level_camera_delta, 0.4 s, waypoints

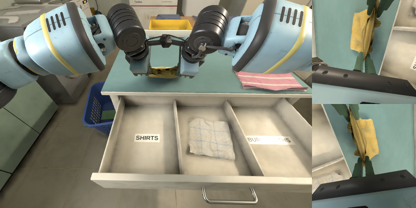R 85 274 414, -14 84 53, 7 -53 85, 9. L -29 273 421, 18 84 51, -7 53 -84, 8. Base. Head 0 48. Camera 1150, 0 74 67, 100 0 0

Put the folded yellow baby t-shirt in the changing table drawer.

R469426449486495500497 L468427447486496501497 B500500500
